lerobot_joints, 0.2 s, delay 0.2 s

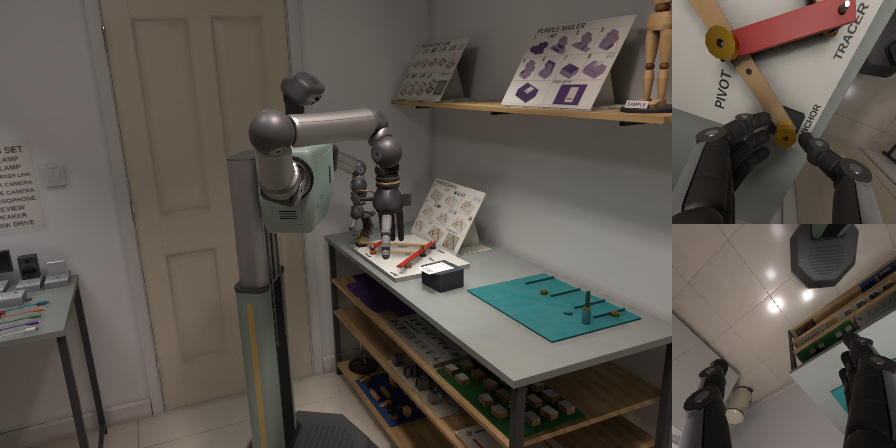R joints 163 60 -142 129 -84 33 55, 379 -346 374, 0 -1 -100, 0 100 -1, 126, tips 0 -75 145, 23 74 147, 0 74 147, -23 74 147. L joints 82 121 -112 93 -61 3 112, 118 701 72, 0 0 -100, -65 -76 0, 32, tips 0 26 145, 23 -23 146, 0 -24 147, -23 -24 147. Torso joints 792. Base. Camera 541 -1654 800, -21 94 -27, 98 21 -5
{"right_j1.pos": 162.8, "right_j2.pos": 60.2, "right_j3.pos": -142.1, "right_j4.pos": 129.5, "right_j5.pos": -84.2, "right_j6.pos": 32.6, "right_j7.pos": 55.3, "right_grip.pos": 100, "right_thumb_x.pos": 0.0, "right_thumb_y.pos": -75.3, "right_thumb_z.pos": 145.1, "right_index_x.pos": 23.0, "right_index_y.pos": 73.6, "right_index_z.pos": 146.7, "right_middle_x.pos": 0.0, "right_middle_y.pos": 73.6, "right_middle_z.pos": 146.7, "right_ring_x.pos": -23.0, "right_ring_y.pos": 73.6, "right_ring_z.pos": 146.7, "left_j1.pos": 82.1, "left_j2.pos": 120.7, "left_j3.pos": -111.6, "left_j4.pos": 93.0, "left_j5.pos": -61.2, "left_j6.pos": 2.8, "left_j7.pos": 111.9, "left_grip.pos": 26, "left_thumb_x.pos": 0.0, "left_thumb_y.pos": 25.9, "left_thumb_z.pos": 145.5, "left_index_x.pos": 23.0, "left_index_y.pos": -23.4, "left_index_z.pos": 146.3, "left_middle_x.pos": 0.0, "left_middle_y.pos": -24.2, "left_middle_z.pos": 146.7, "left_ring_x.pos": -23.0, "left_ring_y.pos": -23.8, "left_ring_z.pos": 146.8, "t1.pos": 791.8, "forward.pos": 0.0, "left.pos": 0.0, "turn_left.pos": 0.0}

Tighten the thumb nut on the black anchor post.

{"right_j1.pos": 162.8, "right_j2.pos": 60.2, "right_j3.pos": -142.1, "right_j4.pos": 129.5, "right_j5.pos": -84.2, "right_j6.pos": 32.6, "right_j7.pos": 55.3, "right_grip.pos": 100, "right_thumb_x.pos": 0.0, "right_thumb_y.pos": -75.3, "right_thumb_z.pos": 145.1, "right_index_x.pos": 23.0, "right_index_y.pos": 73.6, "right_index_z.pos": 146.8, "right_middle_x.pos": 0.0, "right_middle_y.pos": 73.6, "right_middle_z.pos": 146.8, "right_ring_x.pos": -23.0, "right_ring_y.pos": 73.6, "right_ring_z.pos": 146.8, "left_j1.pos": 90.1, "left_j2.pos": 122.2, "left_j3.pos": -113.2, "left_j4.pos": 91.9, "left_j5.pos": -66.7, "left_j6.pos": -0.7, "left_j7.pos": 148.5, "left_grip.pos": 16, "left_thumb_x.pos": 0.0, "left_thumb_y.pos": 19.9, "left_thumb_z.pos": 144.4, "left_index_x.pos": 23.0, "left_index_y.pos": -19.4, "left_index_z.pos": 146.3, "left_middle_x.pos": 0.0, "left_middle_y.pos": -17.7, "left_middle_z.pos": 146.7, "left_ring_x.pos": -23.0, "left_ring_y.pos": -17.3, "left_ring_z.pos": 146.8, "t1.pos": 792.0, "forward.pos": 0.2, "left.pos": -0.1, "turn_left.pos": 0.0}
